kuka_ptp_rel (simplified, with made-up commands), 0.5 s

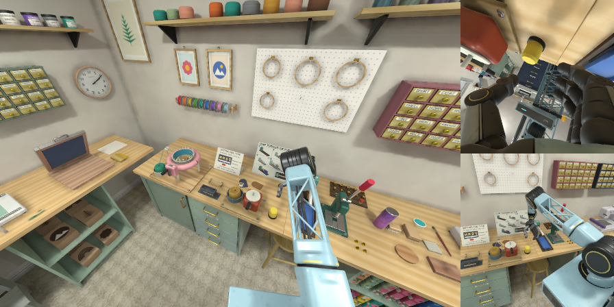R joints -2 72 -31 66 40 104 65, 705 -76 131, -63 46 -63, -31 -89 -34, 73, tips 0 -49 176, 30 47 178, 0 47 178, -30 47 178. Torso joints 600. Base. Camera 27 214 967, 80 9 -59, 12 -99 0

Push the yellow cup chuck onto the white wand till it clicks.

PTP_REL {A1 -5.38, A2 -2.01, A3 -3.64, A4 10.87, A5 8.33, A6 -8.01, A7 22.83}
